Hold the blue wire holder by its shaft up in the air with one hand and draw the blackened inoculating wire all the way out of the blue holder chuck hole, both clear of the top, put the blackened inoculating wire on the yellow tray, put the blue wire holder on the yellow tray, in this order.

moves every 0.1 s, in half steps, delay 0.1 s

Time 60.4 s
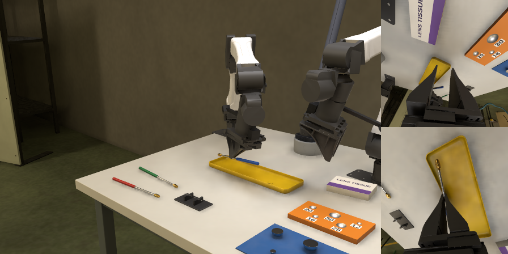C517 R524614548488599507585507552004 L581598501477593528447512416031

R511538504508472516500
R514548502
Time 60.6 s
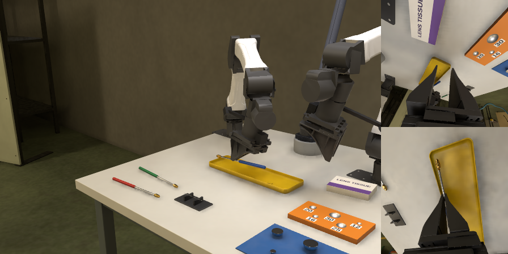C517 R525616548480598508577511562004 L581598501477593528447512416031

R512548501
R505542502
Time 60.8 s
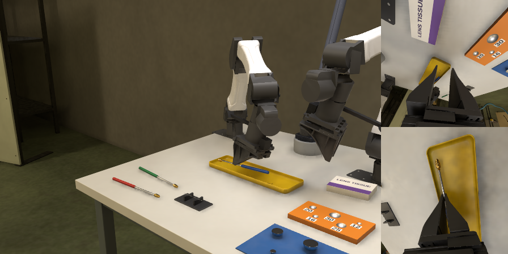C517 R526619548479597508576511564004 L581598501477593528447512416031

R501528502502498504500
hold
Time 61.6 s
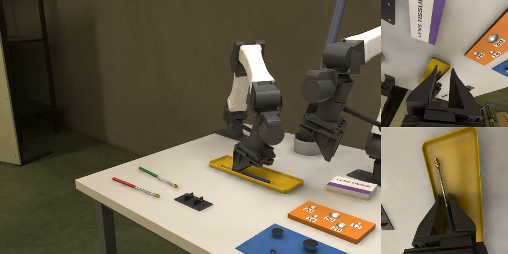C517 R527624547477597510575512565018 L581598501477593528447512416031

R501496497499500503500
R500470496496498502500
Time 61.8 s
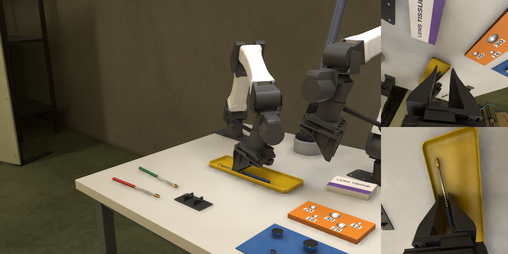C517 R527624547477597510575512565018 L581598501477593528447512416031

R499440498491496500507
R497416513479494497500
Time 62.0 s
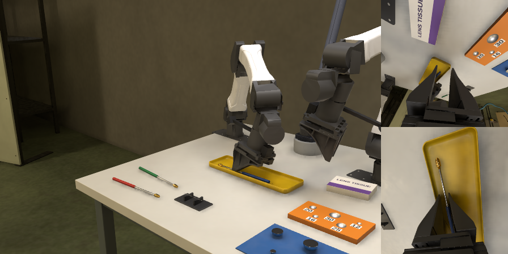C517 R527622547477597510575512565022 L581598501477593528447512416031

R498402528469492495507
R497404544465492493500
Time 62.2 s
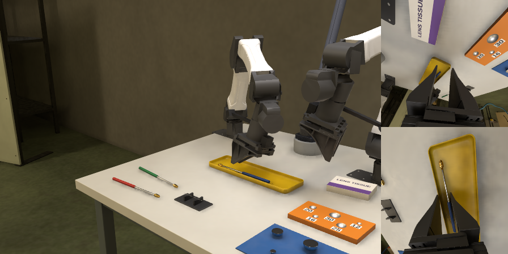C517 R526615548478597503574515565031 L581598501477593528447512416031

R497416548465492493503
R499438547472492494500
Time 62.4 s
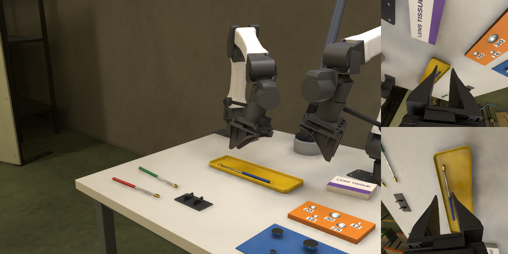C517 R526605552480597490573522564034 L581598501477593528447512416031

R497458544479494495500
R498478528
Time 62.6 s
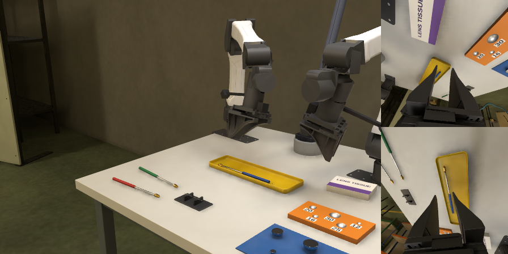C517 R526600556482597481572526564035 L581598501477593528447512416031

R500490513495498498500
R499496503
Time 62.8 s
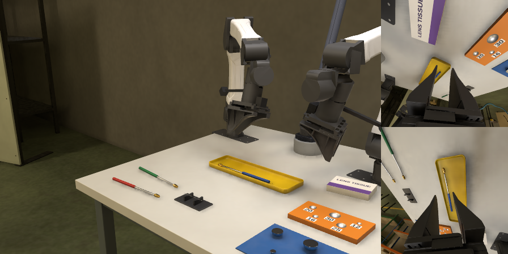C517 R526598559482596479572527564035 L581598501477593528447512416031

hold
hold
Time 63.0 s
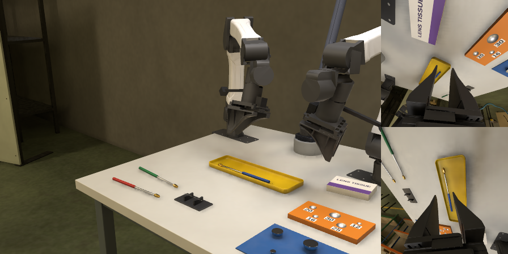C517 R526598559482596479572527564035 L581598501477593528447512416031

hold
hold
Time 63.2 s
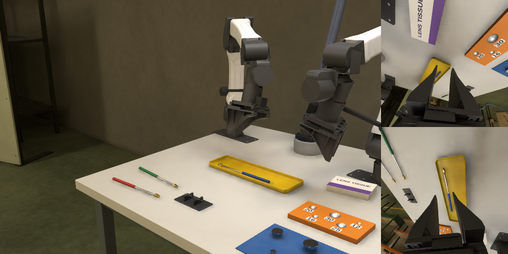C517 R526598559482596479572527564035 L581598501477593528447512416031

hold
hold
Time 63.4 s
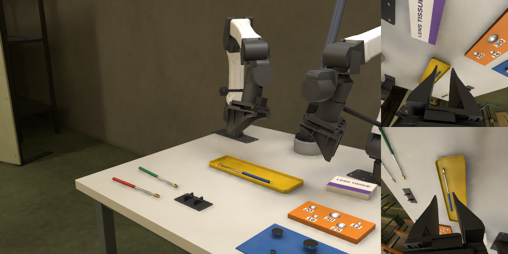C517 R526598559482596479572527564035 L581598501477593528447512416031

hold
hold
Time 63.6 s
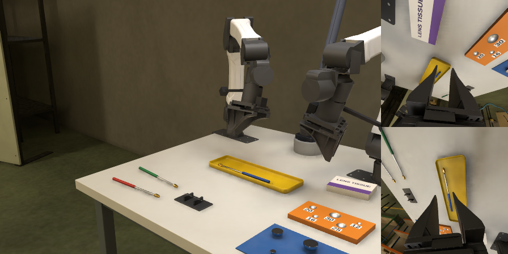C517 R526598559482596479572527564035 L581598501477593528447512416031

done
